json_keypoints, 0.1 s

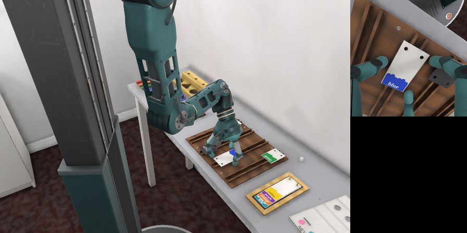R 286 170 22, 0 0 -100, -50 87 0, 84, tips 0 -50 153, 44 25 153, -44 25 153. Base. Camera 151 -603 752, -5 81 -58, 100 2 -5
{"arm": {"points": [286.0, 170.0, 141.6, 311.9, 125.1, 21.5, 259.7, 215.2, 21.7], "thumb": [0.0, -50.1, 152.8], "index": [43.5, 25.1, 152.8], "middle": [-43.9, 25.3, 152.8]}, "base": [0.0, 0.0, 0.000]}

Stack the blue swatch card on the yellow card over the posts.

{"arm": {"points": [286.5, 170.0, 137.7, 312.0, 125.0, 17.4, 259.7, 215.5, 17.9], "thumb": [0.0, -50.4, 152.8], "index": [43.8, 25.4, 152.8], "middle": [-44.1, 25.6, 152.8]}}
